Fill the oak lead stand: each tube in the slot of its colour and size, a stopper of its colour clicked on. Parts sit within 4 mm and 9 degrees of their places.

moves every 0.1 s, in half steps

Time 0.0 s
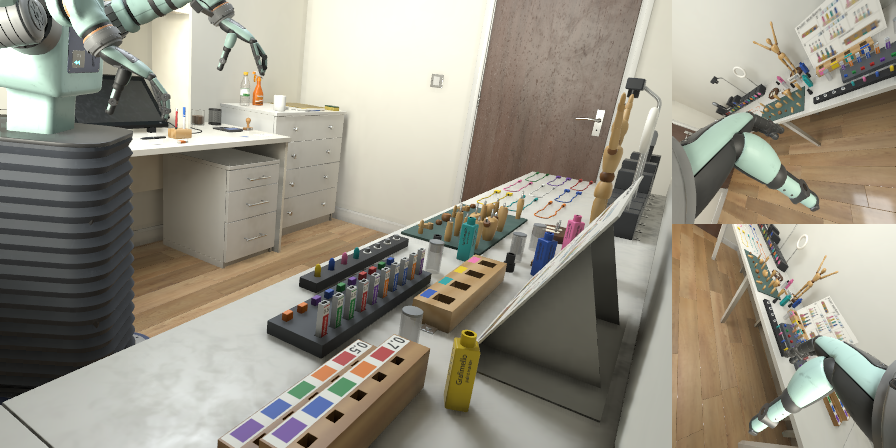C517 R414524486500600500600500505080t513490603i518589604m503590605e338431469 L446501567500600500400500495080t513510603i518411604m503410605e403445637

R497496502 L497496502
L496498501498500501500
L491504495494500505500
L479514486484500512500e507512505
R498498501 L466520473473500521500e511524514
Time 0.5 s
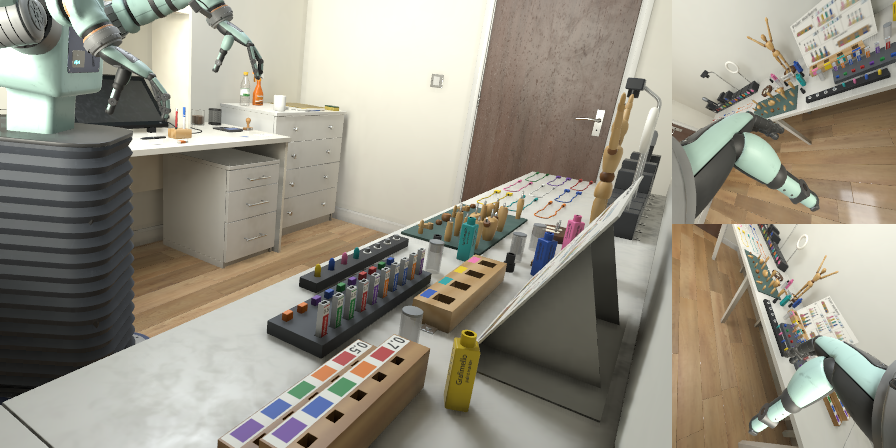C517 R414524486500600500600500505080t513490603i518589604m503590605e338430469 L443504564493599492400493496080t513510603i518411604m503410605e403446638

L452522462461500531500e516536523
L437522453451496541500e517542528
L427510446441492552500e518550529
L417490441430488563500e518562539
L413464441421480575500e516570546
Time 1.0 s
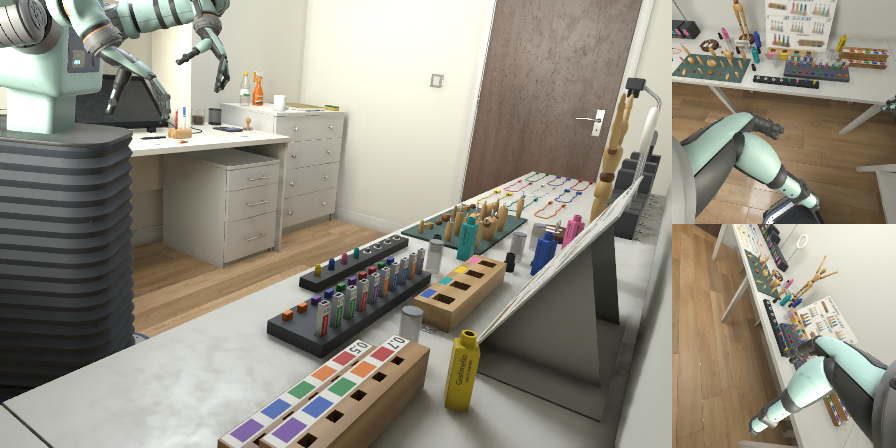C517 R414524486500600500600500505080t513490603i518589604m503590605e338431469 L423505547454568443415447505080t513510603i518411604m503410605e408458646

L420434451417474589500e513582551
L438402467413468599500e506590556
L465374492410462612500e499598560
L501360524412460624500e490604561
L542360563412458634500e480608565
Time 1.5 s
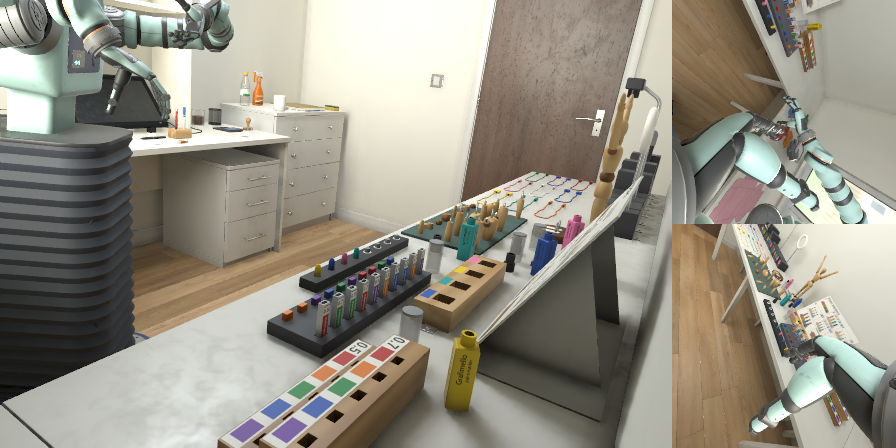C517 R414524486500600500600500505080t513490603i518589604m503590605e338431469 L415471544470457415487413549080t513510603i518411604m503410605e408481661

L582372604411458642500e467608567
L612402641409460649500
L625448671407464650500
L623502691407466647500
L606552699409468643500e425590560
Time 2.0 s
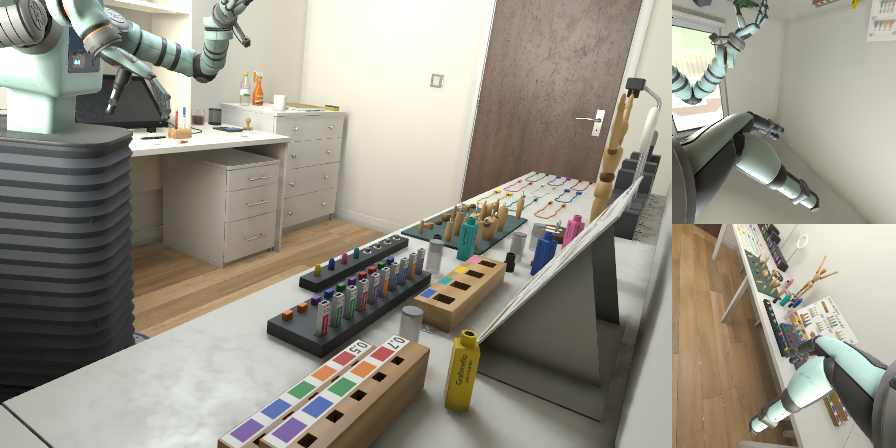C517 R414524487500600500600500505080t513490603i518589604m503590605e338431469 L450457588582448477529504596080t513510603i518411604m503410605e396505680

L579592697410468638500e418582555
L545620689412464631500
L508634675416462623500
L471638653424460611500
L442632633434456601500e410530538
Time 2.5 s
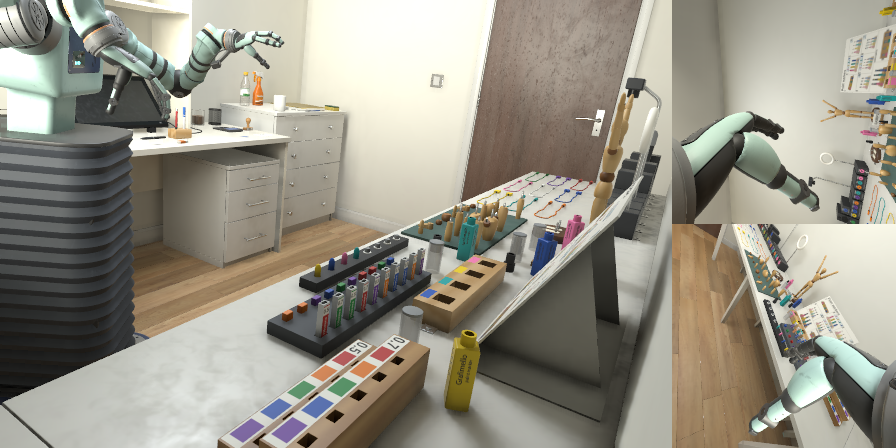C517 R414524487500600500600500505080t513490603i518589604m503590605e338430470 L455495635583555508452564561080t513510603i518411604m503410605e371521695

L420620612444456590500e415522531
L407604592454458580500e420512528
L400588577465460571500e427504524
L399570562476462563500e436494522
L403554551484466554500e445488521
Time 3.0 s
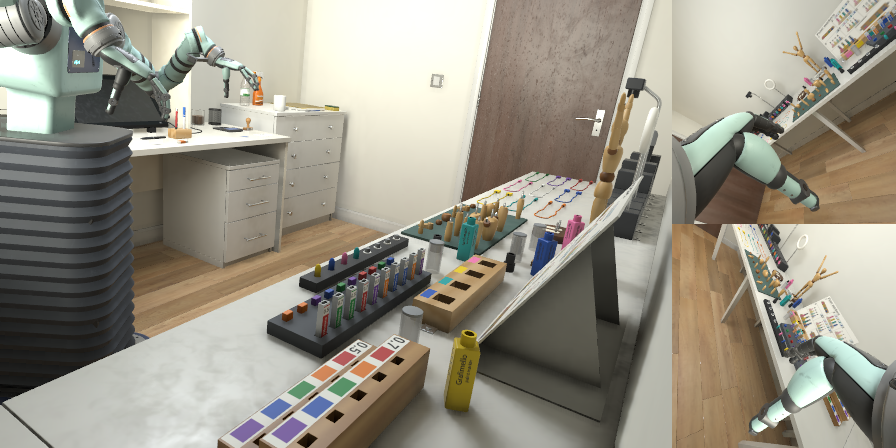C517 R414524487500600500600500505080t513490603i518589604m503590605e338431469 L428521657529596501405528515080t513510603i518411604m503410605e349524703

L414540543489472544500e452484517
L425528534494476535500e460486514
L440518527498480530500e472486512
L454512519499486521500e479486509
L469506512500492513500e485490507
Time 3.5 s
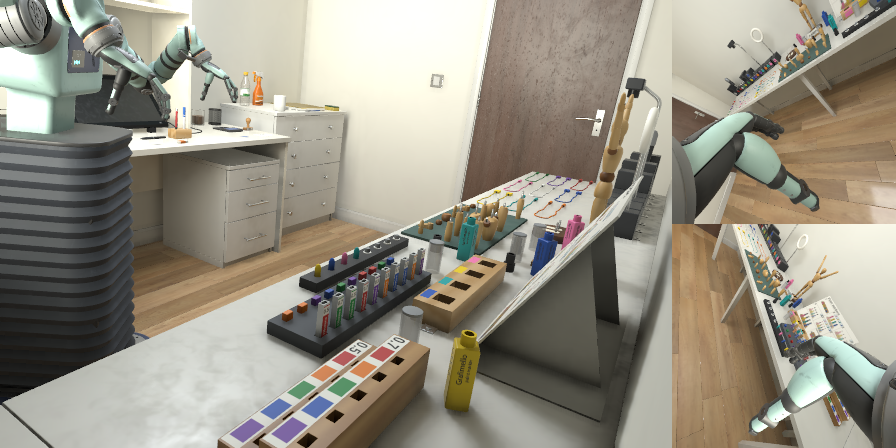C517 R414524487500600500600500505080t513490603i518589604m503590605e338431469 L411528665502600499400502496080t513510603i518411604m503410605e339522706

L484502505501496507500e494492505
L494498502e501494502
hold
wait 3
L497496500
L496494501
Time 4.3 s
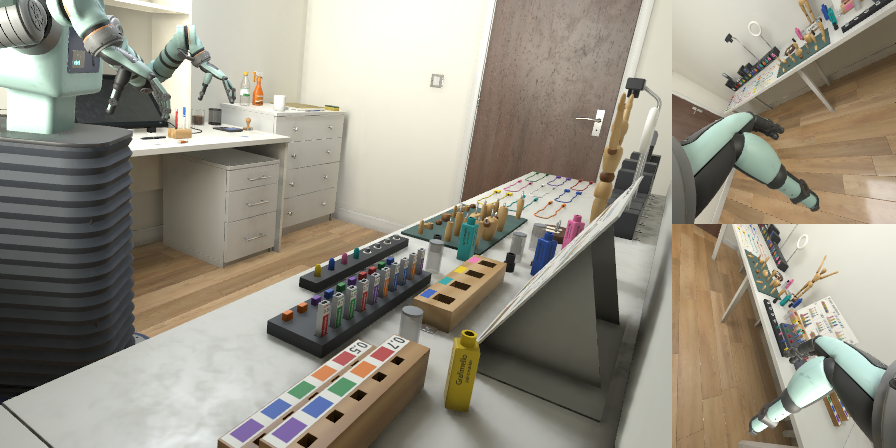C517 R414524487500600500600500505080t513490603i518589604m503590605e338431469 L410528665500600500400500495080t513510603i518411604m503410605e338521707

hold
L497496500
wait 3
Ri498500500m500490501
Ri497500500m500463490
Ri496500500m501451469
Ri497500500m502463462
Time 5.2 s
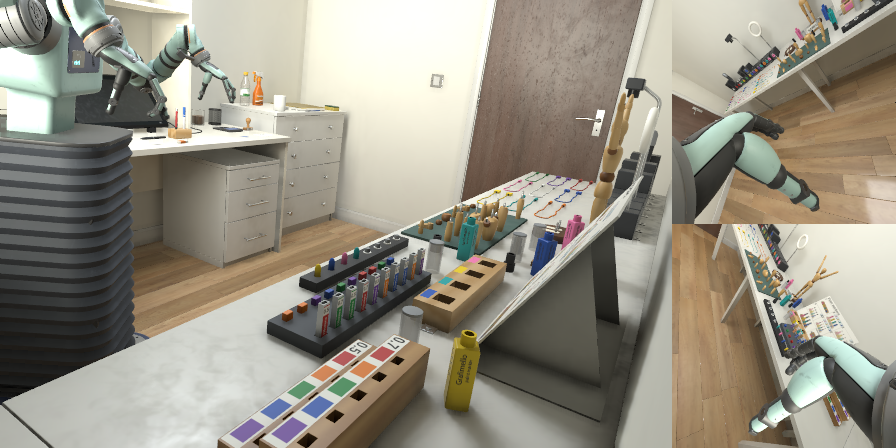C517 R414524487500600500600500505069t513490603i515589604m504553595e338431469 L410528665500600500400500495080t513510603i518411604m503410605e338521707

Rm501483471
Ri499500500
Rm500498494
Rm500500496
hold
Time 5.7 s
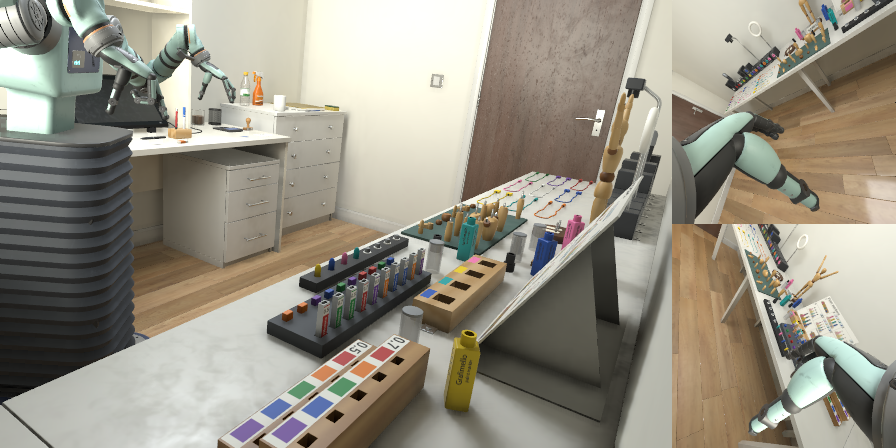C517 R414524487500600500600500505061t513489603i513589604m505536564e338431469 L410528665500600500400500495080t513510603i518411604m503410605e338521707

R500502500
R504512499501502502500e508526471
R512524499501506502500e514546453
R519536498500506503500e523568441
R525546503500506503500e530588435
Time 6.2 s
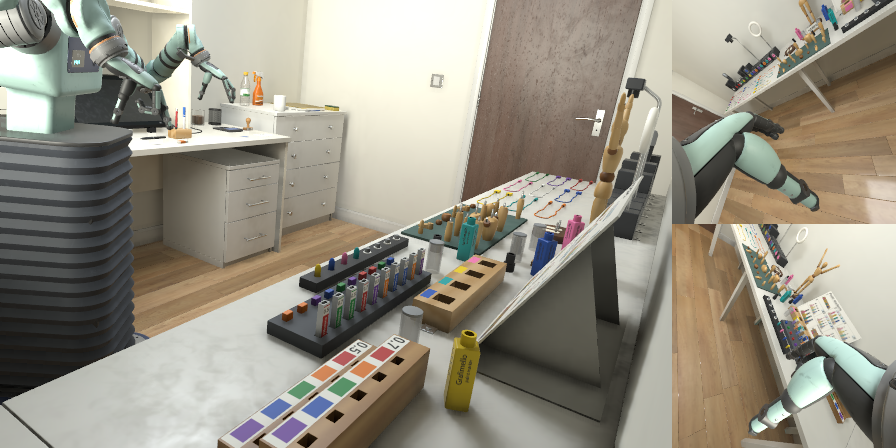C517 R417529487498600501600502502061t513489603i513589604m505537563e341440460 L410528666500600500400500495080t513510603i518411604m503410605e338521707

R530552512500508503500e538604435 L499496498
R536552520500510500500e544620442
R539552530499512498500e551630455
R538548539499512498500e553632471
R535542544499510498500e554626488
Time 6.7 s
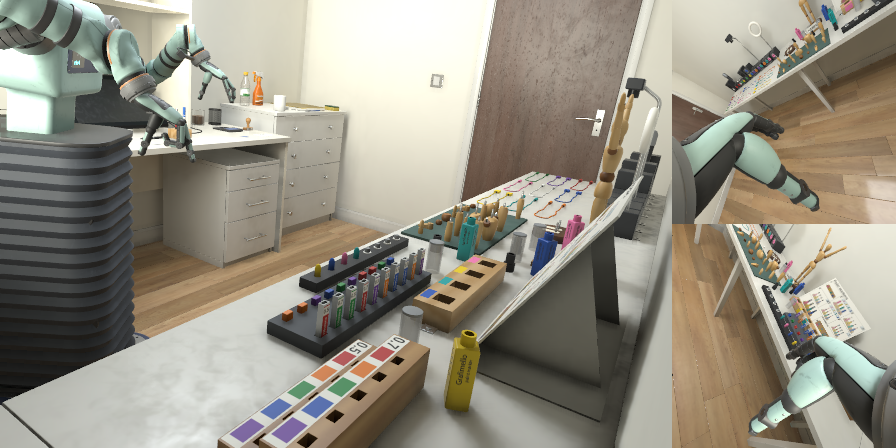C517 R427544493497600501600503492061t513489603i513589604m505537563e354473446 L410528665500600500400500495080t513510603i518411604m503410605e338521707

R534536547499510496500e554618503
R529526546498508494500e548598513
R521518539499506496500e536582517
R512512528500504497500
R505504516499502498500
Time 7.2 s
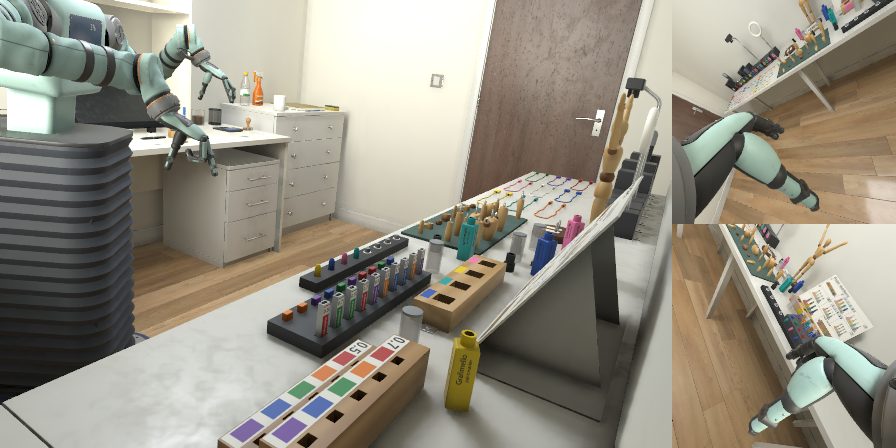C517 R435552504499600501599501486061t513489603i513589604m505537563e365497449 L410528665500600500400500495080t513510603i518411604m503410605e338521707

hold
R498498501
hold
hold
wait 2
R497494500
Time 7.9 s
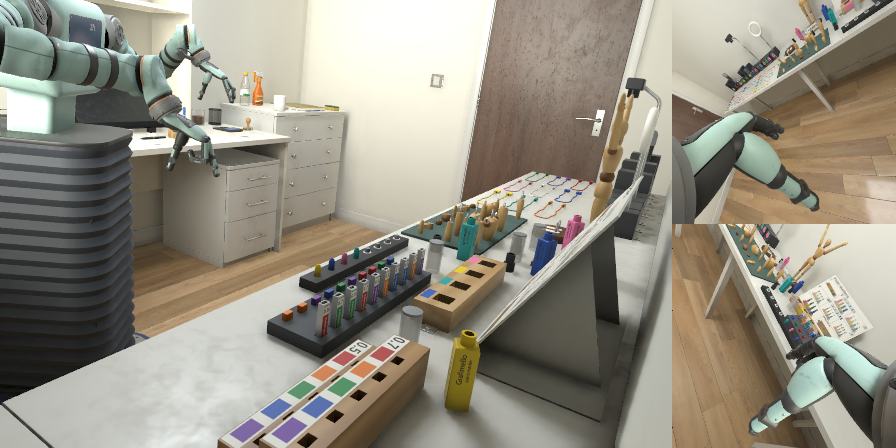C517 R435552505500600500599500485061t513489603i513589604m505537563e366498449 L410528665500600500400500495080t513510603i518411604m503410605e338521707

hold
hold
R497496500
B502499499
B508497495
B517494490
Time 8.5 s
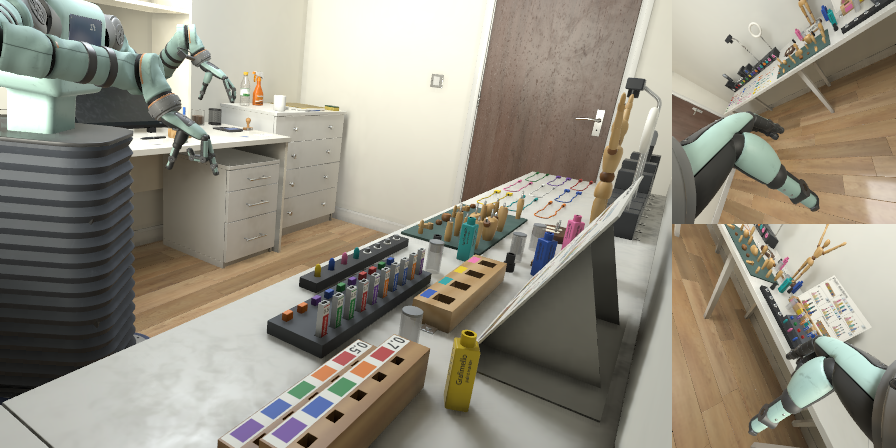C517 R435551504500600500599500485061t513489603i513589604m505537563e367498448 L411528665500600500400500496080t513510603i518411604m503410605e340521706

B525491485
B532488480
B539485476
B546482473
B551480469
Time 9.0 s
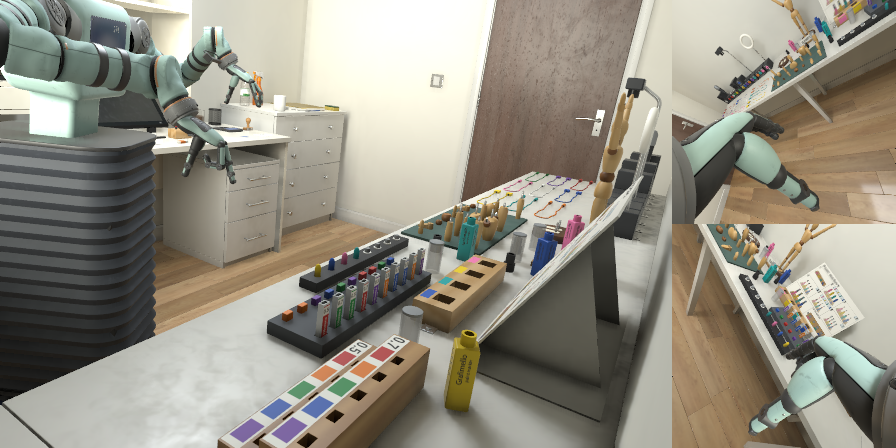C517 R448551489500600500597500477061t513489603i513589604m505537563e375498439 L437528651500600500400500504080t513510603i518411604m503410605e369521698

B556478466
B560477464
B562475462
B563474461
B564474461
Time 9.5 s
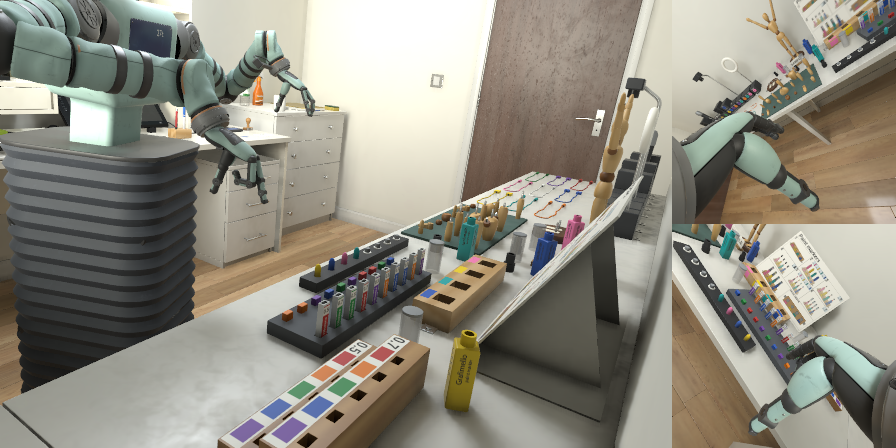C517 R468552459500600500593500464061t513489603i513589604m505537563e388498421 L480528622500600500402500518080t513510603i518411604m503410605e418521678

B564475461
B563475461
B560476463
B556478466
B552480468
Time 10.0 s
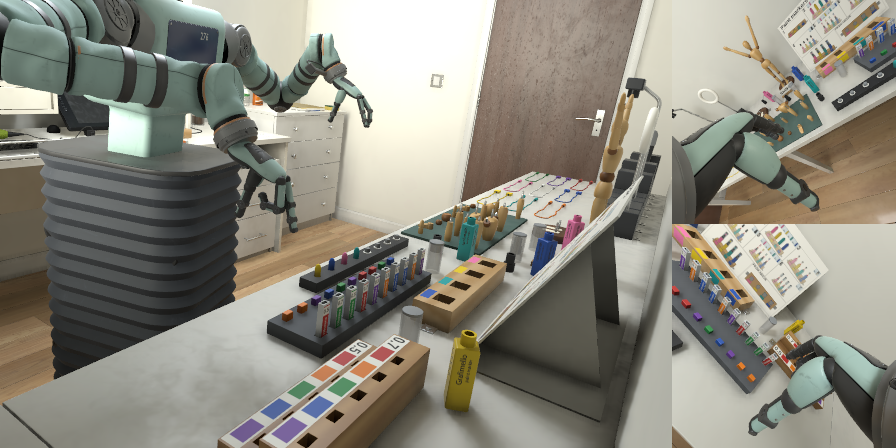C517 R483552427499600500587501451061t513489603i513589604m505537563e398498400 L518528586500600500405500532080t513510603i518411604m503410605e465520651

B547482471
B540484476
B533487480
B526490484
B519493489
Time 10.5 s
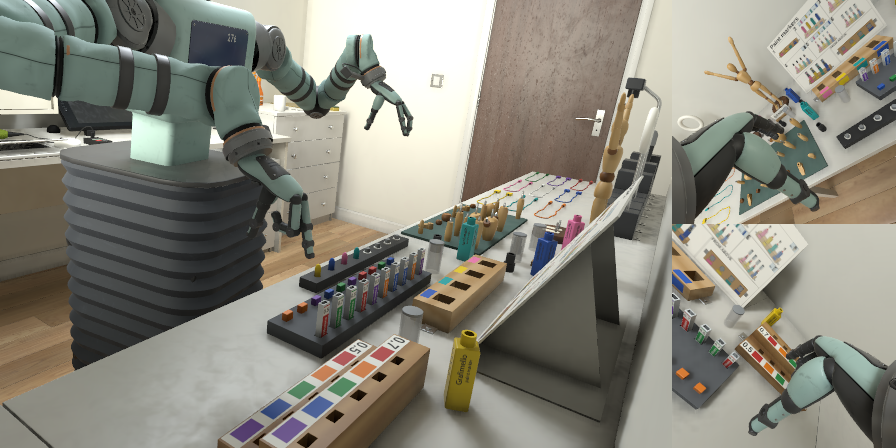C517 R490552406500600500582501443061t513489603i513589604m505537563e403498387 L539528561500600500408500540080t513510603i518411604m503410605e492520631

B510496494
hold
hold
hold
hold
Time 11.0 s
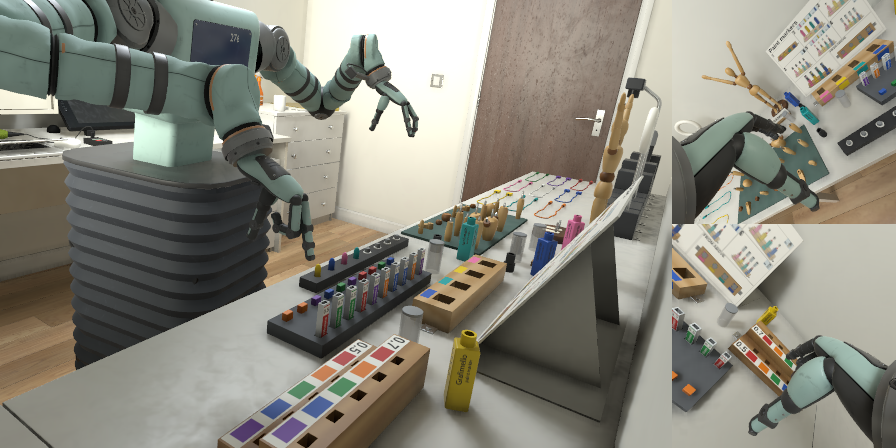C517 R490551404500600500582500442061t513489603i513589604m505537563e404498385 L540528559500600500409500541080t513510603i518411604m503410605e495520628

hold
hold
hold
hold
R507502509t500502501i500498501
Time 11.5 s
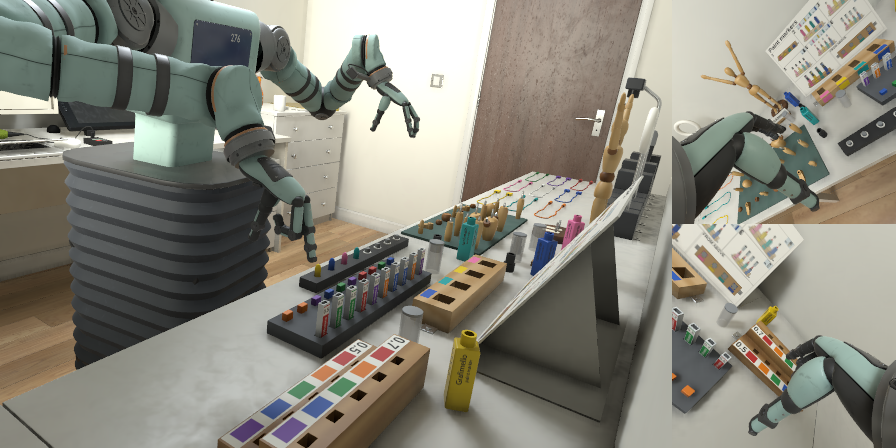C517 R491552403500600500582500442061t513489603i513589604m505537563e404498385 L541528558500600500409500541080t513510603i518411604m503410605e495521628

R522514518t500507501i500493501
R535532525500498500500t500512501i500489501
R545546531t500512501i500488501
R547554534i500489500
R544552534499498498500t500506499i500495500
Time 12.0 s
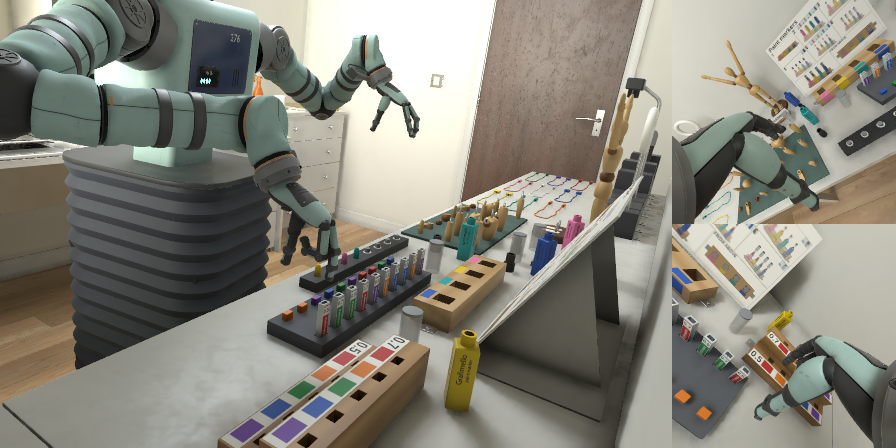C517 R501562410499600500582501443040t513503606i513574606m505537563e416512388 L541528558500600500409500541080t513510603i518411604m503410605e495521628

R534544527t500503498i500496500
R522534518t500499500i500494500m500500499
R509522508t500516499i501478497m501500497
R501512502t500503500i500501500m501500500
R498504501m500500501
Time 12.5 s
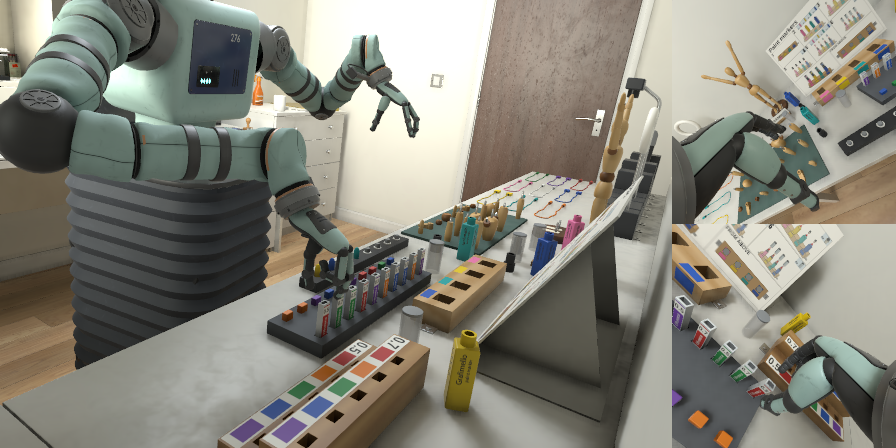C517 R507571414500600500583500444022t513513605i513559605m505537561e421521392 L541528558500600500409500541080t513510603i518411604m503410605e495521628

R497500500i499511501
hold
hold
R497500500t500504500i500498500
R499506498502500499500t500509500i500492500
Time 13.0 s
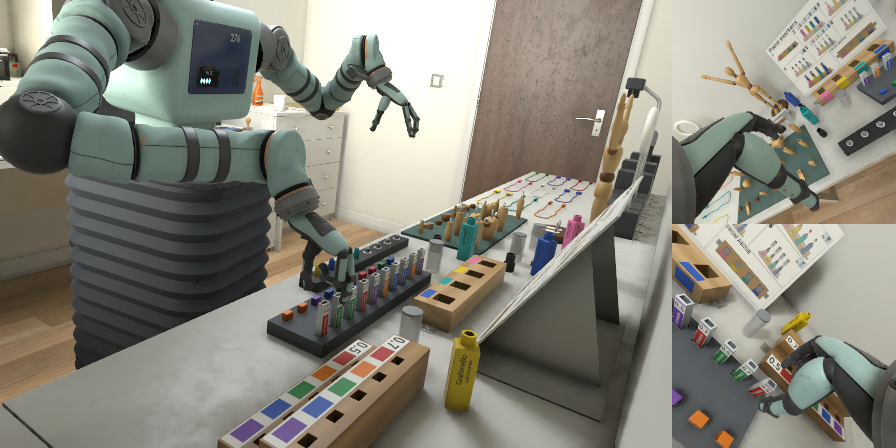C517 R507572414500600500583500444031t513509605i512570606m505537563e421521392 L541528558500600500409500541080t513510603i518411604m503410605e495521628

R499510498t500512500i500489500
R497514500t500504500i500495500
R497514500t500504500i500494500
R499512498t500504500i500493500
R500510500
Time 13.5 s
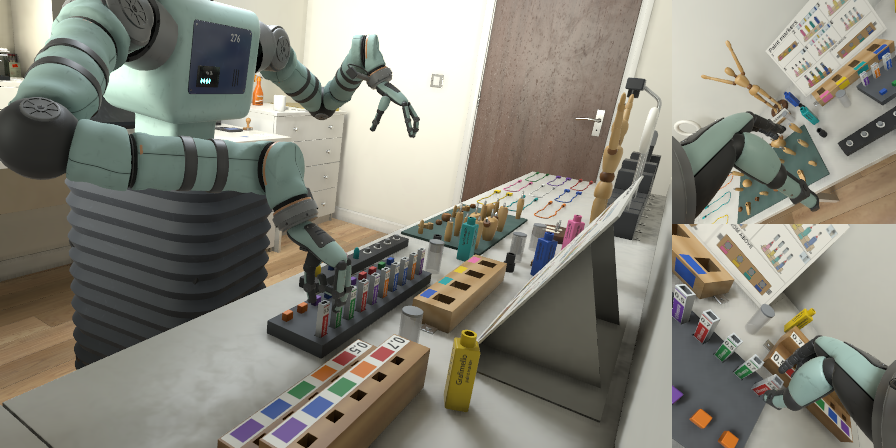C517 R507576414500600500583500444016t513519605i513559606m505537563e420523393 L541528558500600500409500541080t513510603i518411604m503410605e495521628

R498506501t500505500i500493500
Rt500505500i501493500
Rt500505500i501493500
Rt500506500i501493500
Rt500506499i501493499
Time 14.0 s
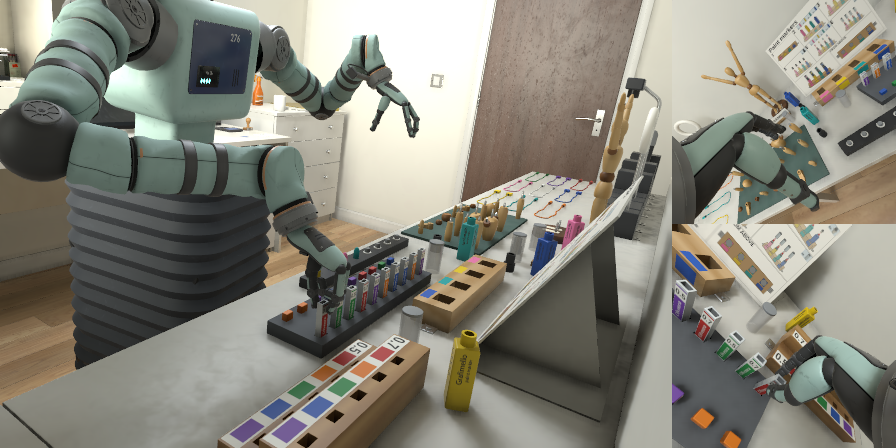C517 R507577414500600500583500444004t513526605i514548606m505537563e420523394 L541528558500600500409500541080t513510603i518411604m503410605e495521628

Rt500506500i501493499
Rt500504499
Rt500508498i501491497m500500498
R497490500t501512496i502487495m500500497
R497480500
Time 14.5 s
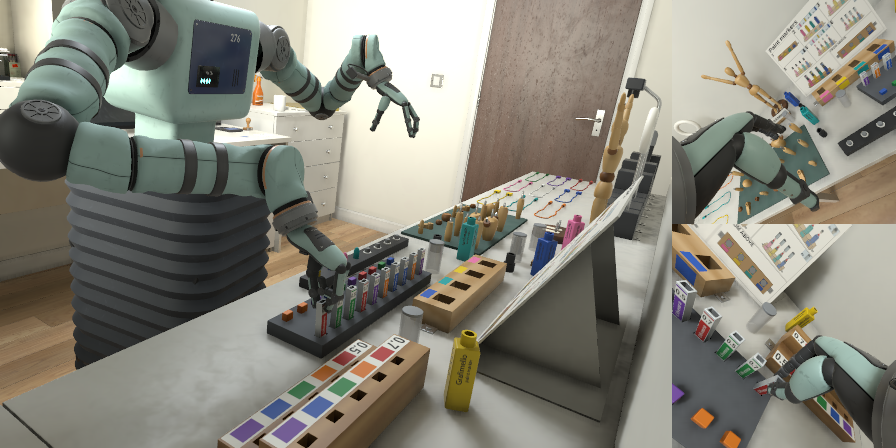C517 R507576414500600500583500444001t513528605i514546606m505537561e420523393 L541528558500600500409500541080t513510603i518411604m503410605e495521628

R499466498m500500497
R502456496t501512496
R516460472m500500497
R533470446498502501500
R544480427
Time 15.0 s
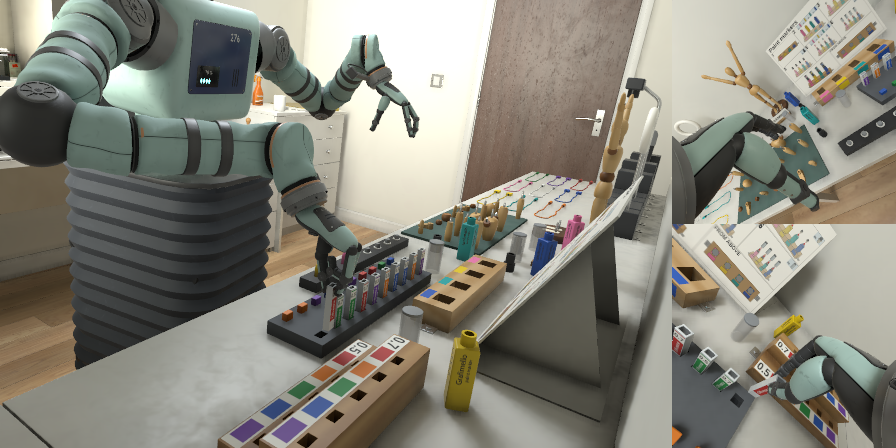C517 R510567408500600500582500443000t512528605i515546606m505537557e422518391 L541528558500600500409500541080t513510603i518411604m503410605e495521628

R546488426497502500500t502511496m500500498
R537496437497504500500
R525502455
R513506477m500500498
R502506493
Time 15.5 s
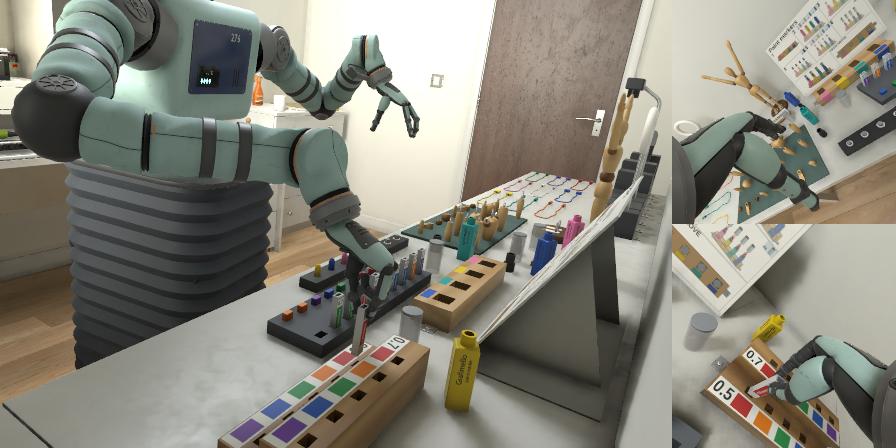C517 R519568393499600499581500442000t512528604i515546606m505537555e428516391 L541528558500600500409500541080t513510603i518411604m503410605e495521628

R497504500
hold
hold
hold
R500498500499506498500t503512496i501489495m500501499
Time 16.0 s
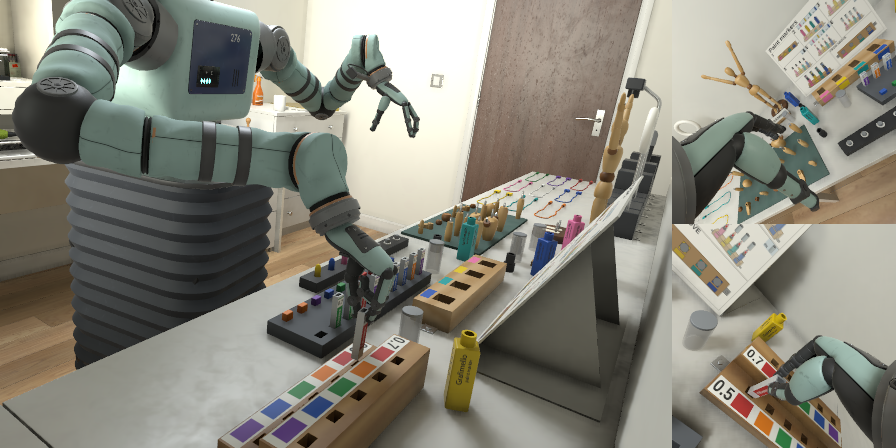C517 R519568393500600498581499441001t512528604i515545606m505537553e427517391 L541528558500600500409500541080t513510603i518411604m503410605e495521628

R499500498499512496500e507502502
R497502500499514496500
R497502500499512498500
R498502501499508498500
hold
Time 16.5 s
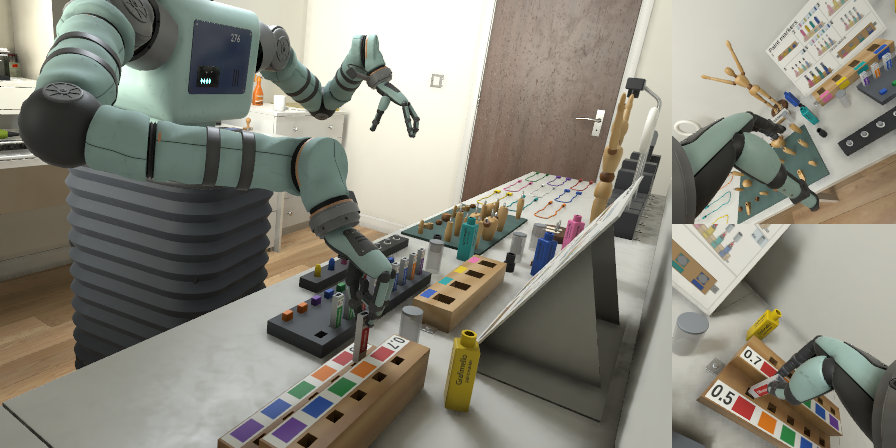C517 R520570393502600497574497433001t514529604i514546606m505538553e428518392 L541528558500600500409500541080t513510603i518411604m503410605e495521628

hold
hold
R497496500501492502500
R497498500501484502500
R499498498500482500500
R499498498502482499500
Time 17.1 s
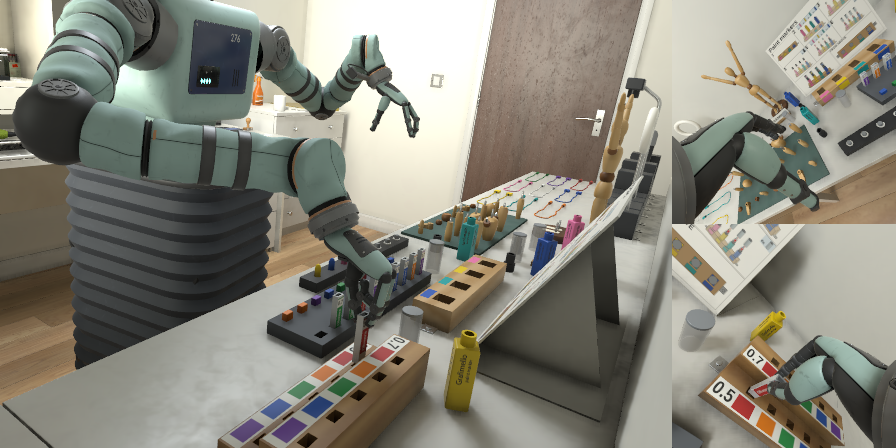C517 R520570393501600498580498441001t514529604i514546606m505538553e427517392 L541528558500600500409500541080t513510603i518411604m503410605e495521628

R497496500503488500500
R498496501
hold
hold
R498500501
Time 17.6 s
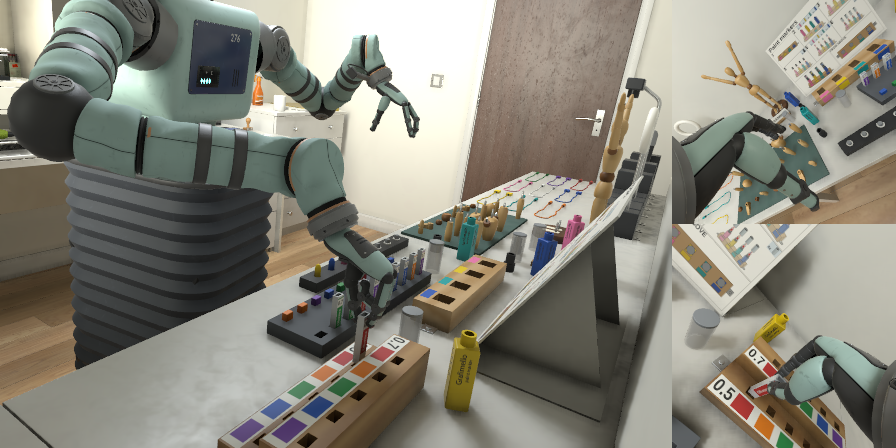C517 R520570393501600499583499445001t514529604i514546606m505538553e427516391 L541528558500600500409500541080t513510603i518411604m503410605e495521628

R498502501
R498504501
R498504501
R497504500
R497506500t501511497
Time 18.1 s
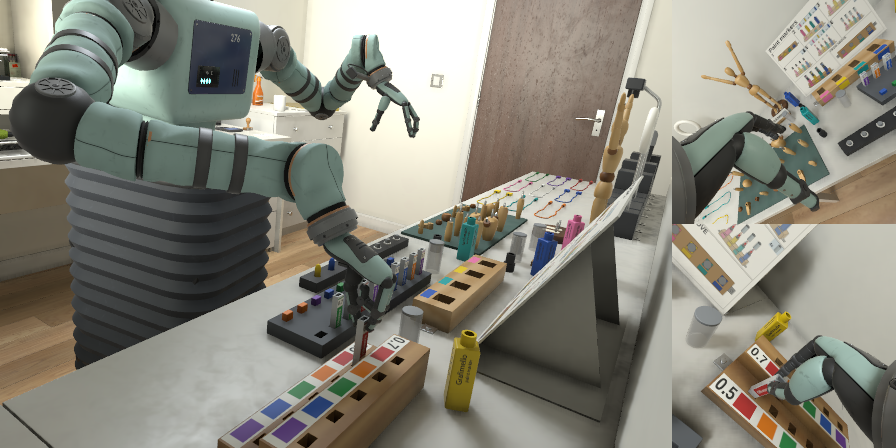C517 R520571393501600499583498445001t514529604i514546606m505538553e427517391 L541528558500600500409500541080t513510603i518411604m503410605e495521628

hold
hold
hold
R498504501
R498512501501500502500
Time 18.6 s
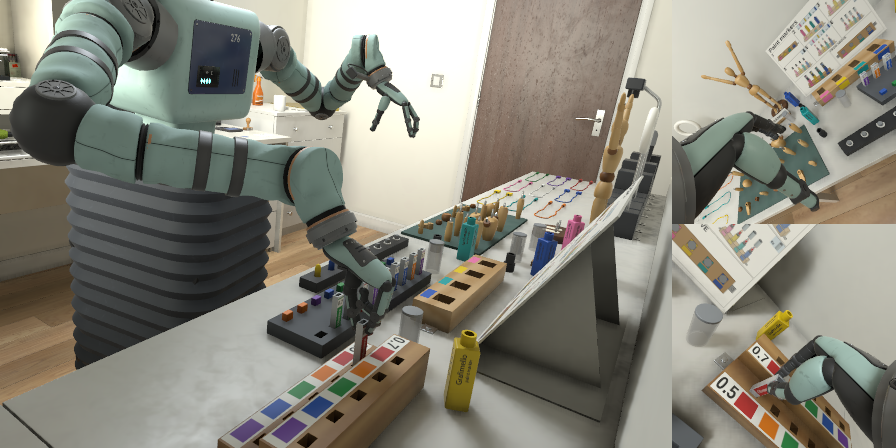C517 R520573393501600499583499445001t514528605i514546605m505538553e427518392 L541528558500600500409500541080t513510603i518411604m503410605e495521628

R499516498
R500516500t500509497i501491497
R498512501t500503499i500497499
R498506501t500499500i500501500
Rt500498500i500501500
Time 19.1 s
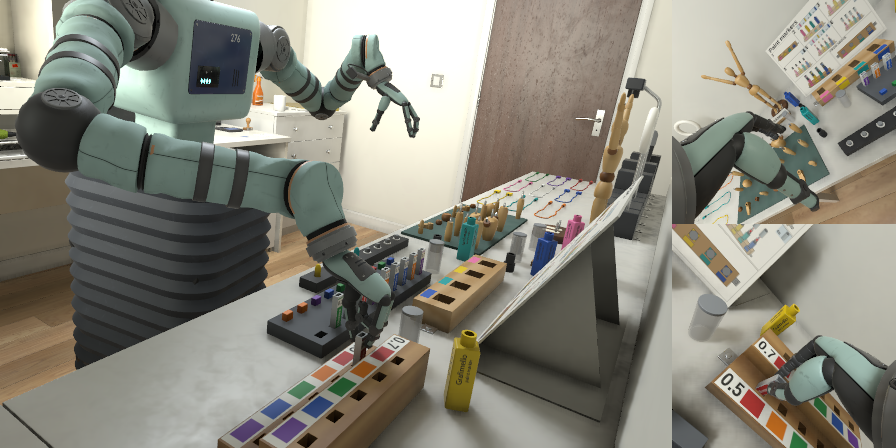C517 R520577393501600500583500445002t513527605i513547606m505538553e427520393 L541528558500600500409500541080t513510603i518411604m503410605e495521628

R497494500t501498500i500502500
R497484500t501498500i500502500
R497474505t500495500i499507500m500500501
R492466522t499497500m500501503
R488462543t499499500m500499504
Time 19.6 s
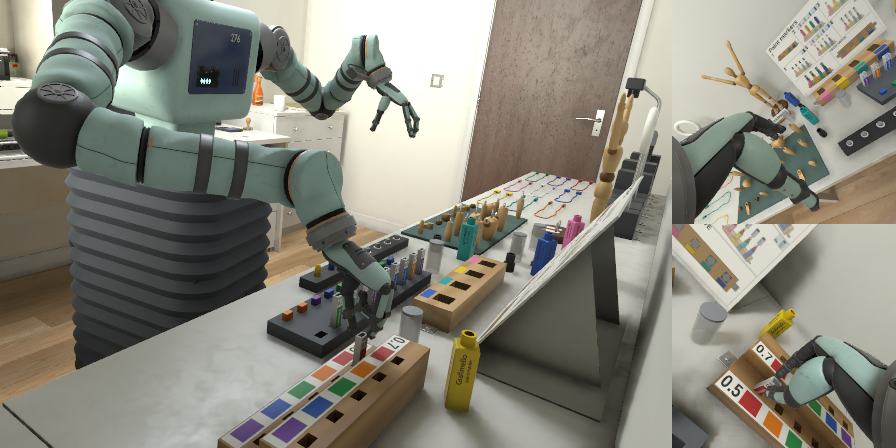C517 R519573395501600500583499445010t513523605i513553606m505538554e427518392 L541528558500600500409500541080t513510603i518411604m503410605e495521628

R480470565m500498506
R475484581501502502500m500499504
R474494587t500501500m500501503
R476500583m500500502e513520513
R481504566500500500500m500500502
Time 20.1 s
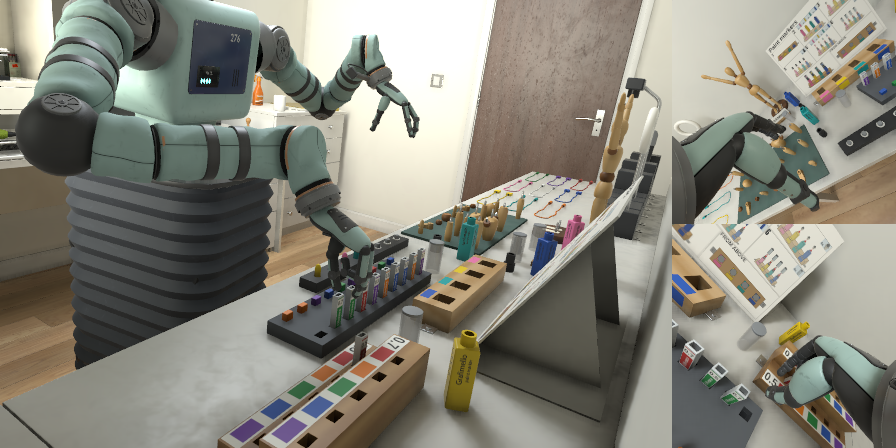C517 R513569415500600500583500444010t513524605i513555606m505537560e427521394 L541528558500600500409500541080t513510603i518411604m503410605e495521628

R486506547
R491508525m500500502
R496508508
R497504500
hold
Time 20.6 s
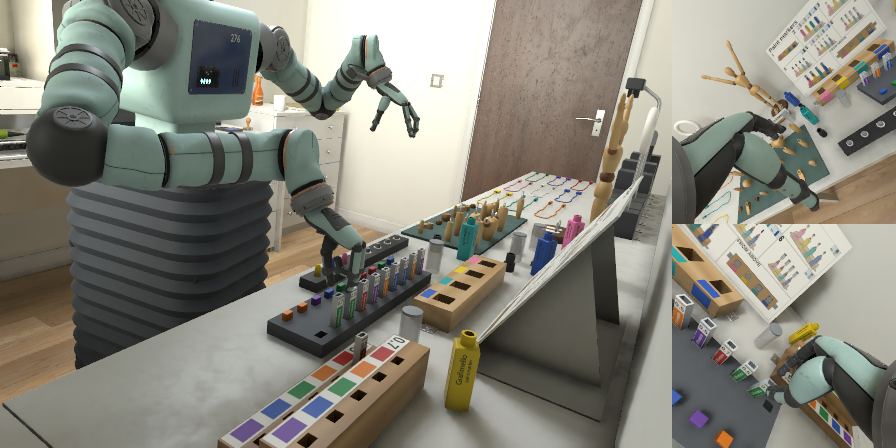C517 R512571422500600500583500444009t513524605i513555606m505537562e428525396 L541528558500600500409500541080t513510603i518411604m503410605e495521628

hold
hold
R499506498
R499514498500502500500t500503500i501495500
R500520500t500506500i501493500
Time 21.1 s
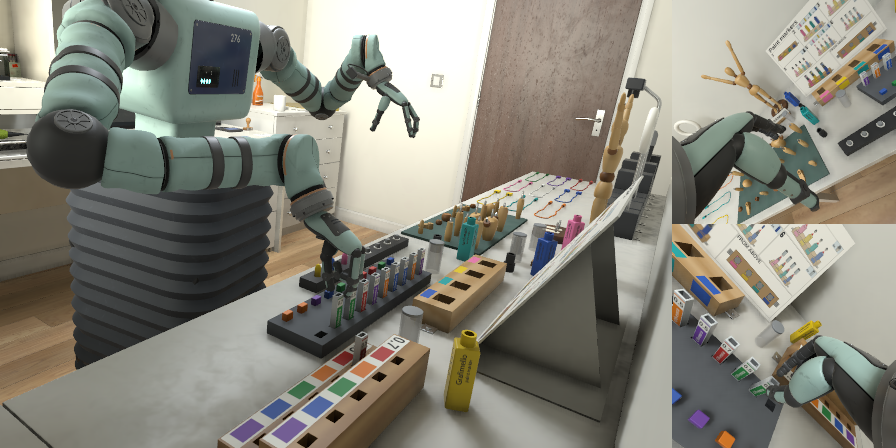C517 R512574421500600500582500443007t513525605i513553606m505537562e428525396 L541528558500600500409500541080t513510603i518411604m503410605e495521628

R498520501i501493500
R497514500t500505500i501493500
R497506500
R497502500t500504499i501494498
Rt500508497i501490496m500500498
